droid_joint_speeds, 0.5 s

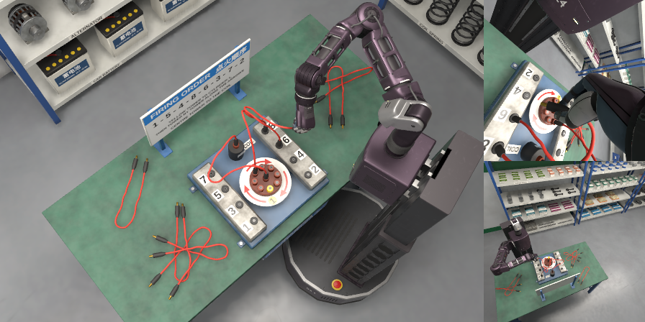R joints 110 34 -94 122 125 -59 -74, 336 24 263, 32 21 -92, -83 53 -17, 3, tips 12 28 104, 13 49 105, 5 38 53, -8 36 47, -18 35 43. Torso joints 653. Base. Camera 90 722 1744, 20 -32 -93, -82 -57 1

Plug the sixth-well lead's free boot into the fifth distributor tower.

[-0.82, -0.01, 0.20, -0.27, 0.00, 0.31, -1.26, 1.00, 0.000, 0.000, 0.000, 0.000, 0.000, 0.000, 0.000, 0.000, 0.000, 0.000, 0.000, 0.000, 0.000, 0.000, 0.000, -0.002, 0.000, 0.000, 0.000]
